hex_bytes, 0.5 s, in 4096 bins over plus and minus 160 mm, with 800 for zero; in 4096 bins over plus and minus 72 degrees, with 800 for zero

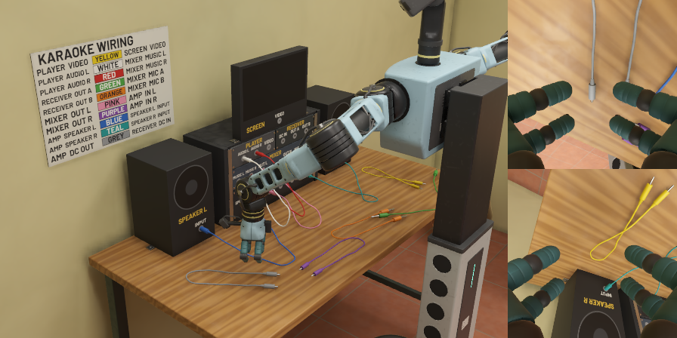R 626 822 2186, -30 95 6, -21 0 -98, 57, tips 19 -37 119, 19 37 119, -19 37 119, -19 -37 119. L -10 924 1426, 0 100 0, 12 0 99, 33, tips 19 24 109, 19 -24 109, -19 -25 109, -19 24 109. Base. Camera 1015, 0 41 91, 100 1 0

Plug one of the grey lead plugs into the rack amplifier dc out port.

80F7EC8078008008007D38008008008008008008008008008008008007E583FA41800800800B52800800800800800800800800800800800800800800800
